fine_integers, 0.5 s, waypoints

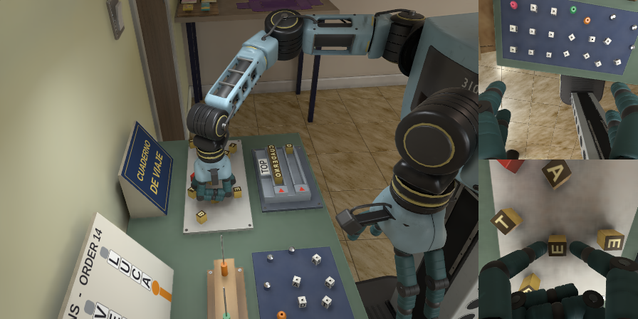R 549 -140 899, 0 0 -100, -100 4 0, 23, tips 19 -20 131, 19 20 131, -19 -19 81, -19 12 105. L 360 241 1091, 0 0 -100, 0 -100 0, 112, tips 19 66 131, 19 -66 131, -19 -66 131, -19 66 131. Base. Camera 607 480 1504, -15 -77 -62, -98 21 -3
54855,-14020,89872,21806,-22604,30,2349,1856,-1961,13092,1857,2008,13058,-1857,-1920,8112,-1857,1169,10528,36043,24149,109090,31402,23,-28,11170,1857,6611,13104,1857,-6606,13105,-1857,-6606,13105,-1857,6614,13101,0,0,0

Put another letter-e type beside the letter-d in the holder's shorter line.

54884,-14067,89794,21804,-22617,34,122,1856,-1259,13117,1857,1181,13190,-1857,-2162,8470,-1857,1970,9530,36013,24138,109102,31412,22,-31,11170,1857,6611,13104,1857,-6606,13105,-1857,-6606,13105,-1857,6614,13101,-2,-2,2
